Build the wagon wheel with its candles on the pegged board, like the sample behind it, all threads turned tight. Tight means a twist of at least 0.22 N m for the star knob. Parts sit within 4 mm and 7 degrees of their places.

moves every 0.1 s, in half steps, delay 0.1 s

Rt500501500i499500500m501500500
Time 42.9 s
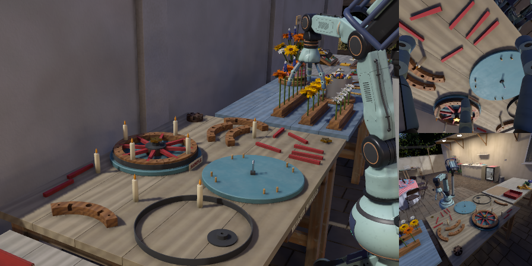C520 R615605708500600500469500405142t500418647i571541647m429541647e644551626

R488498505t500512500i490494500m510494500
R471496513
R449514523500502500500t500511499i491495499m509495499
R428544534500506500500t500507499i491495499m509495499
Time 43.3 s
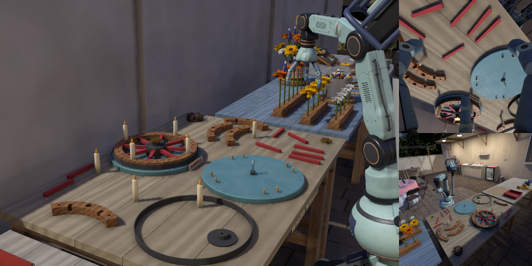C520 R609606710500600500468500405124t500430647i561535647m439535647e642552630

R414564540500508502500t500506500i490495500m510495500
R410572541500508502500t500505500i490494500m510494500
R410572541500508502500t500506500i489494500m511494500
R410572543502508500500t500507500i490494500m510494500
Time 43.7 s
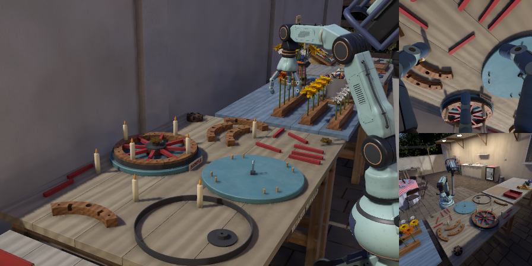C520 R590621719500600499463499407101t500437647i549529647m451529647e633560643

R408572543502508500500t500508500i496497500m504497500
R408572543502508502500t500508500i496497500m504497500
R410572543500508502500t500508500i497498500m503498500
R410572541500508502500t500504500i499500500m501500500
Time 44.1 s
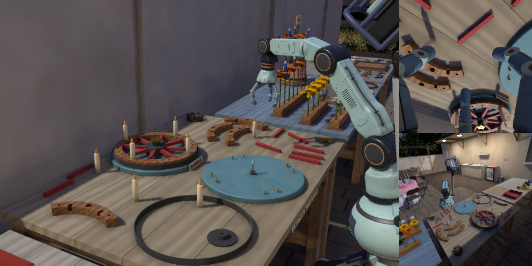C520 R570636728501600499457500409085t500447646i543525647m457525647e620575657

R418570538502506502500t500505500i489494499m511494499
R436566531502504502500t500504500i498499500m502499500
R461546520t500509499i489494498m511494498
R484520507t500502500i503502500m497502500
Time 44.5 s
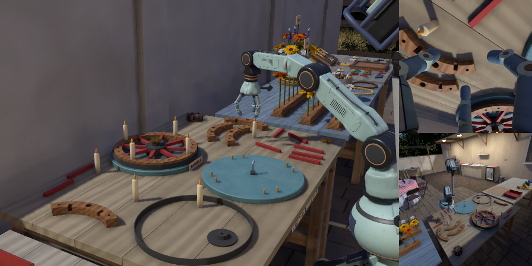C520 R556650734501600500454500411072t500453646i537521646m463521646e611592667

hold
Ri506503501m494503501
R502500502500502500500
hold
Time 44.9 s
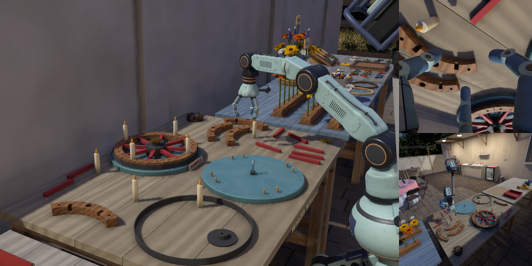C520 R556650734500600500454500411076t500454646i540523646m460523646e611592667

hold
B503496498
B507490494
B512484489
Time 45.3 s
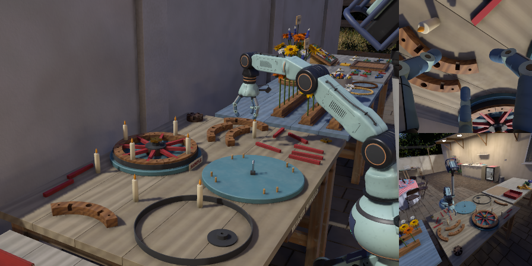C520 R556650737500600500453500412077t500453646i540523647m460523647e611592669

B516478486
B520473483
B523469481
B525466479
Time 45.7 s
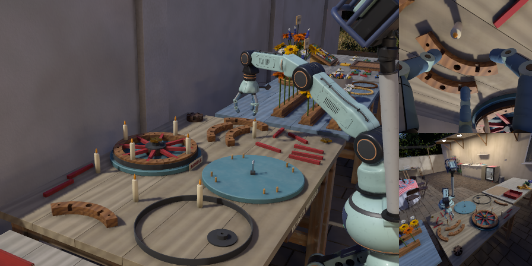C520 R559650755500600500449500414077t500453646i540523647m460523647e609592684

B526464478
R500500500 B525465478
B524467479
B523469481
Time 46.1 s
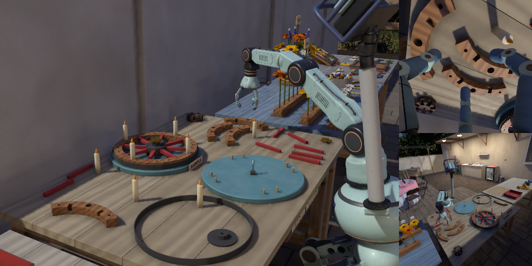C520 R563650779500600500443500418077t500453646i540523647m460523647e609592705

B520472483
B516477485
B512483489
B508489493
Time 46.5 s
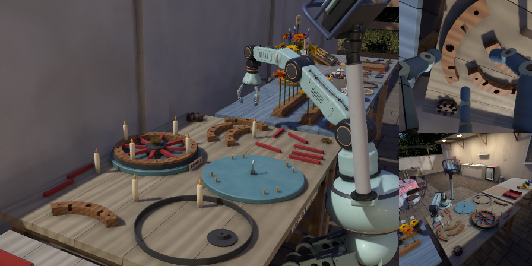C520 R566651795500600500440500420077t500453646i540523647m460523647e609592717

hold
hold
hold
hold
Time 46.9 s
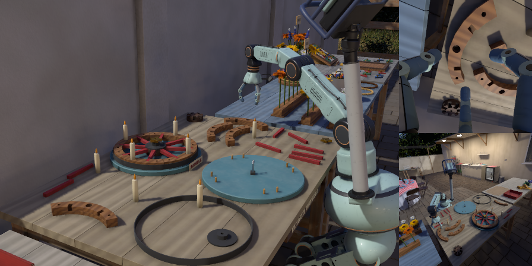C520 R567650797500600500439500421077t500453646i540523647m460523647e610592721

hold
hold
hold
R489528511500492500500
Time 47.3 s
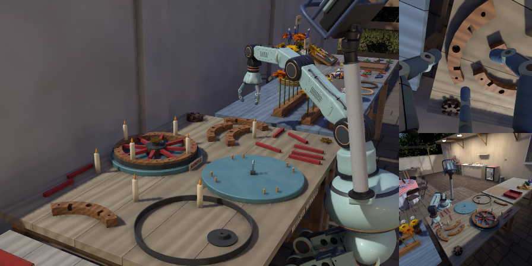C520 R567650797500600500439500421077t500453646i540523647m460523647e610592721

R479558521500486500500
R479588521500480500500
R487596511500478500500
R496584504500484500500
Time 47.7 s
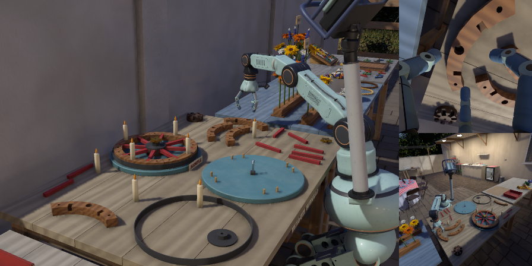C520 R563667800500600499451500413077t500453646i540523647m460523647e607602725

R498564502
R500546502
R500536500
R500528500
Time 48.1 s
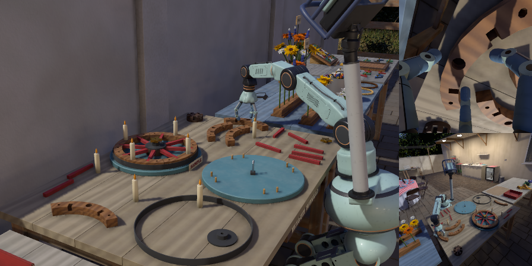C520 R563678801500600500453500412077t500453646i540523647m460523647e606604726

R500524500
R500514500
hold
hold
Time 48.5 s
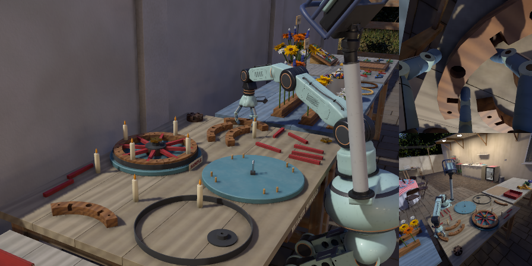C520 R563682801500600500453500412077t500453646i540523647m460523647e606605726

Rt500505500i496498500m504498500
hold
Rt500505500i496498500m504498500
Rt500505500i496498500m504498500
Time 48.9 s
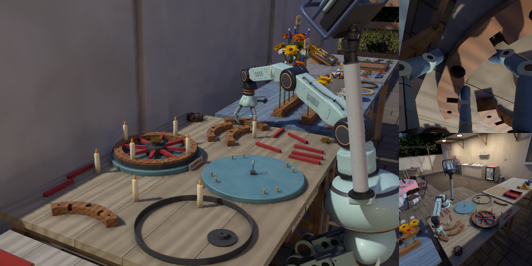C520 R563682801500600500453500412069t500458647i537521647m463521647e606605726

Rt500505500i496498500m504498500
Rt500505500i496497500m504497500
Rt500505500i496497500m504497500
Rt500505500i496497500m504497500
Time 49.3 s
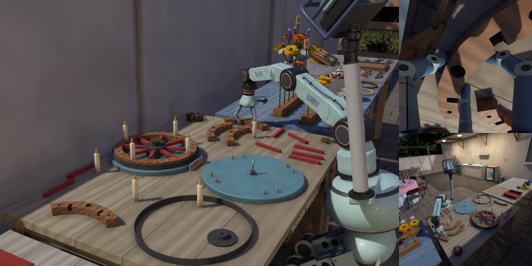C520 R563682801500600500453500412060t500463647i534519647m466519647e606605726

Rt500499500i495498500m505498500
Rt500499500i495497500m505498500
Rm505497500
Ri496497500m504497500
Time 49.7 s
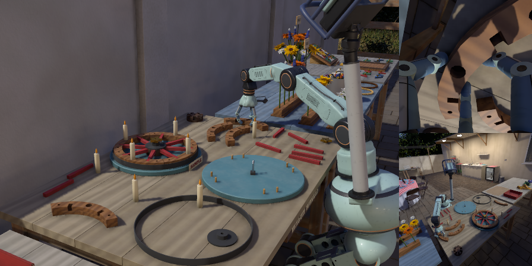C520 R563682801500600500453500412052t500463647i528517647m472517647e606605726

Ri496497500m504497500
Ri496497500m505497500
Ri495497500m505497500
Ri495497500m505496500
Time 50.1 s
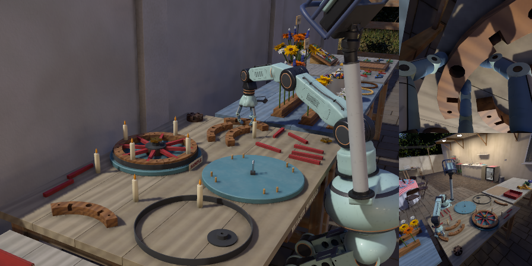C520 R563682801500600500453500412046t500462647i524515647m476515647e606605726

Ri495497500m505496500
Ri495496499m505496499
Ri495496499m506496499
Ri495496499m506496499
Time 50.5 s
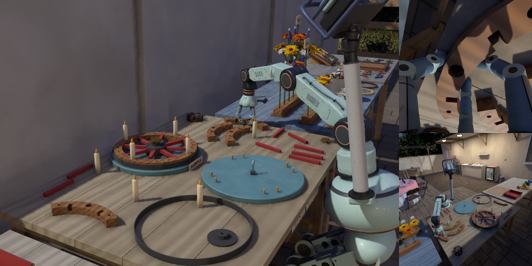C520 R563682801500600500453500412040t500461647i519512647m481512647e606605726

Rm505496499
Ri496496500m505495500
Rt500502500i496496500m505495500
Rt500502499i495496499m505495499
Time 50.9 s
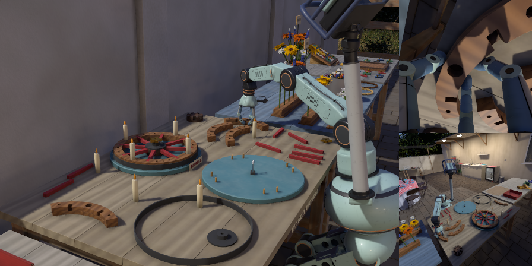C520 R563682801500600500453500412035t500460647i516511647m485510648e606605726

Rt500502499i494495499m506495499
Rt500502499m506494498
Rt500501500i495496500m506495499
Rt500501500i495496499m506495499
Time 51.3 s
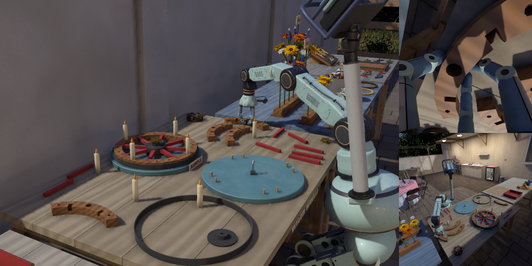C520 R563682801500600500453500412030t500458647i512508647m490508648e606605726

Ri495495499m505495499
Ri494495499m505495499
Rt500502499
Rt500504499i496496497m505495497
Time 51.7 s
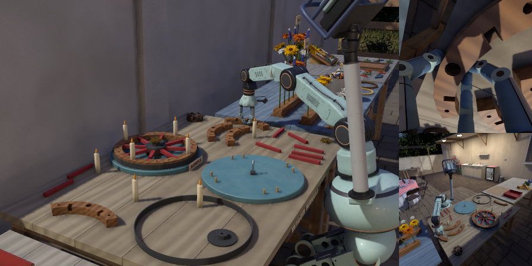C520 R563682801500600500453500412025t500456647i507506648m494506648e606605726

Rt500511497i489492492m512491491
Rt500518496i483489487m518488486
R500496500t500519495i482488486m519487485
R500472500
R500442498
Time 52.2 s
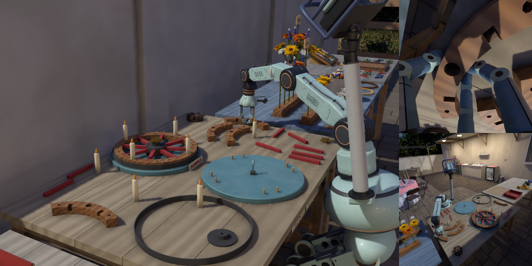C520 R563681801500600500453500412022t500457647i506504646m495504647e606605726

R501414490500504500500
R501398476500510500500
R501402446500514500500t500518496
R502420416500518500500
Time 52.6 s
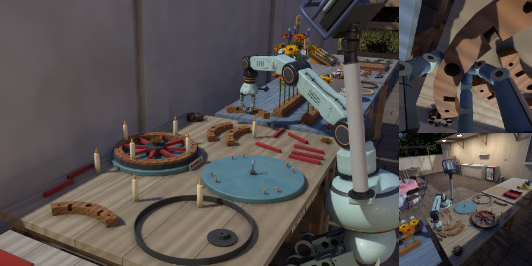C520 R564660795500600500447500415022t500457646i506504646m495504647e608592720

R502442394500522500500
R504460384498524500500
R504474382498524500500
R502482380498526500500
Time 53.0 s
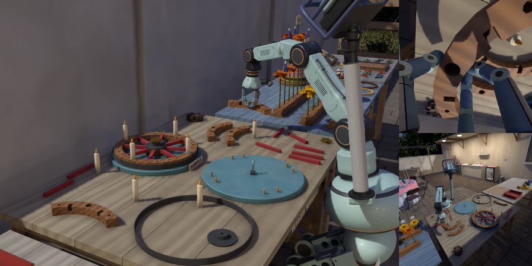C520 R564651771500600500434500425022t500457646i506504646m495504647e612570700

R502490378498530498500
R504496378498530498500
R502500378498532500500
R502502380498532500500
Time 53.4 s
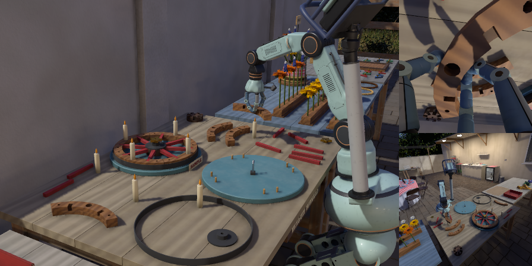C520 R565649744500600500418500442022t500457646i506504646m495504647e619558682

R504504380498532498500
R502506378498534498500
R502508380498534500500
R502508380498534500500
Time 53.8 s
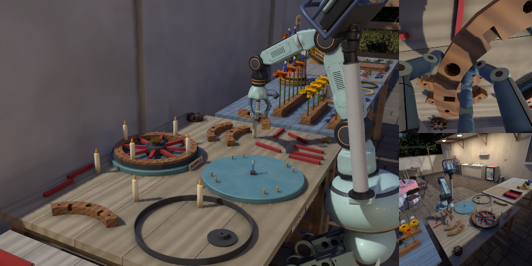C520 R566651718501600500407501464022t500457646i506504646m495504647e628551668

R502508378498534500500
R502508380498534500500
R502508378498534500500
R500506380498534500500
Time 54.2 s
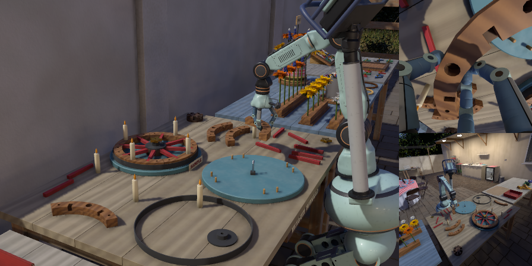C520 R567653692500600501401501489022t500457646i506504646m495504647e637548661

R500506378498534498500
R500508378498532498500
R500508378496530500500
R500508380496530500500
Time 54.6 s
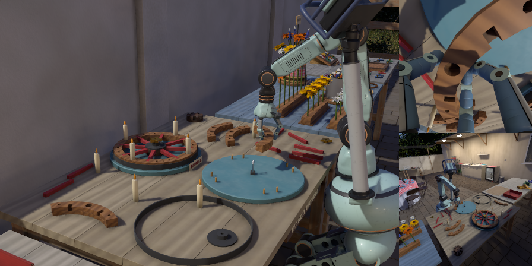C520 R568655665501600501401501514022t500457646i506504646m495504647e642547661

R500508378498528500500
R500508378498526500500
R500508378498524500500
R500510380498522500500
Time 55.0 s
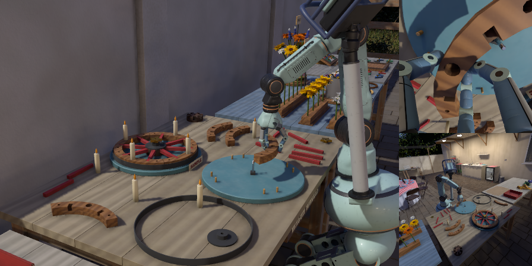C520 R569656642501600501405501532022t500457646i506504646m495504647e640548662

R500520382498520500500
R500532390496518498500
R500544426496512498500
R498550464498508500500
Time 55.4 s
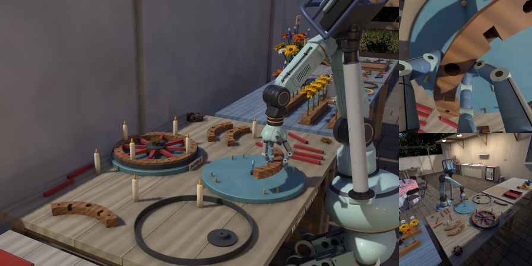C520 R569663617502600500411501545022t500457646i506504646m495504646e628550657

R497534488
hold
hold
hold
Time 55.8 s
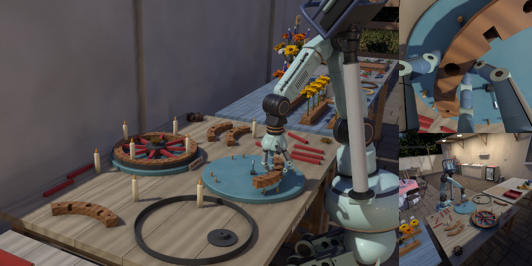C520 R569668616501600500412501547022t500457646i506504646m495504646e625551655

R524500505
R548500511502502502500
R563500513
R565502513502502500500
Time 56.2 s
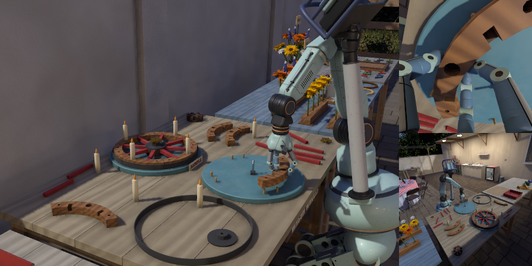C520 R578668618500600500412500548022t500457646i506504646m495504646e631549658

R554506511502502500500
R536510508
R516508503
hold
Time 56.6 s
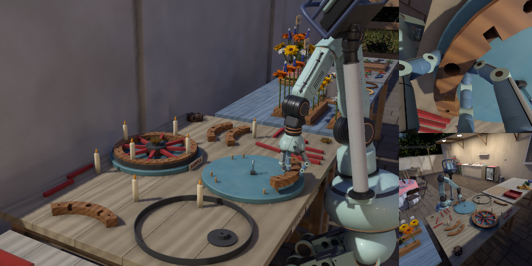C520 R586670620500600501413499548022t500457646i506504646m495504646e636548661

R500500500
hold
hold
R498500502
R496502504
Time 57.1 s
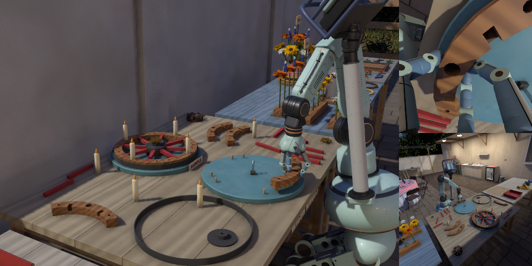C520 R586670620500600501413499548022t500457646i506504646m495504646e635548661

R496504502
R498506500
R500506500
R500504500
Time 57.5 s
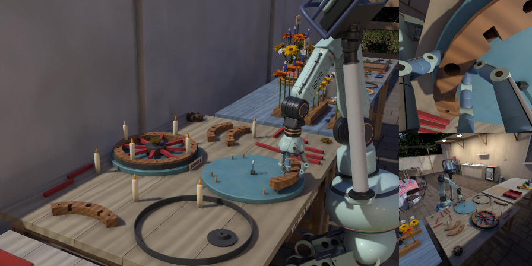C520 R585671620500600501413500548022t500457646i506504646m495504646e634549660

R500504500
R500506500
R500508500
R500510500
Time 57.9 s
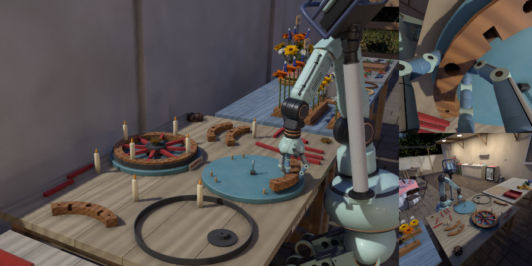C520 R585672620500600501413500548022t500457646i506504646m495504646e633549659

R500510500
R502510500
R502510500
R500510500
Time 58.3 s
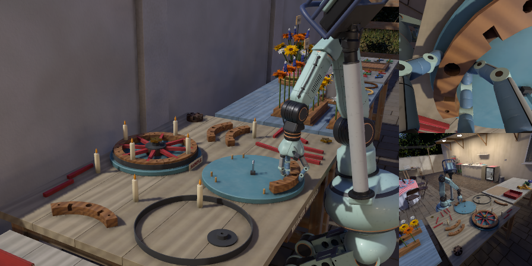C520 R586675620500600501413500548022t500457646i506504646m495504647e631549658

R498508500
hold
R500498500
hold
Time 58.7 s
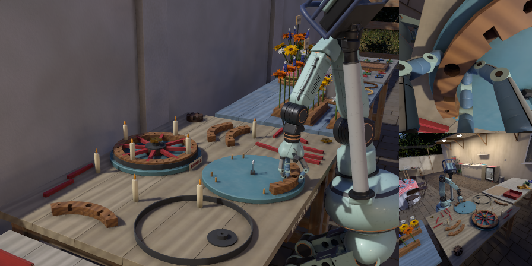C520 R585676620500600501412500548021t500457646i506504646m495504646e631549658

R500500500
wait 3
Ri483490488m517488487
R502500498500502500500t500507499i499498497m501497497
R504500498t500487502i531517505m469516505
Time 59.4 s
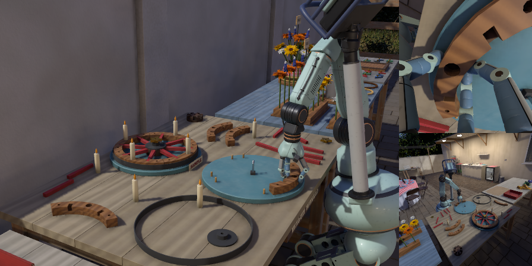C520 R585676620500600501413500549022t500457646i506505646m495504647e631549658

R504500498500500500500t500475501i552529502m449528502
Rt500473499i551528500m448527500
R502500498t500481498i534519495m463521495
Ri515508496m483510496
